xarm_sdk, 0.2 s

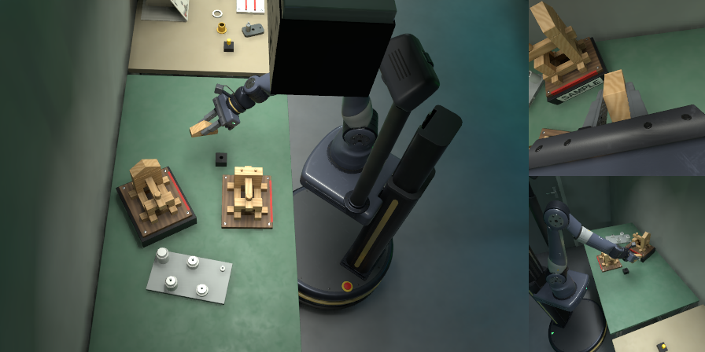R 473 312 173, 46 64 -62, 81 -59 -1, 30. Base. Camera -203 1100 1620, 24 -45 -86, -81 -58 8
arm.set_servo_cartesian([472.6, 311.9, 173.3, -178.7, -51.9, 52.7])
arm.set_gripper_position(228)
base.move(0.0, 0.0, 0.0)

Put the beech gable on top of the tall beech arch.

arm.set_servo_cartesian([430.5, 318.4, 184.7, -178.8, -51.8, 44.8])
arm.set_gripper_position(134)
base.move(0.0, -0.1, 0.0)
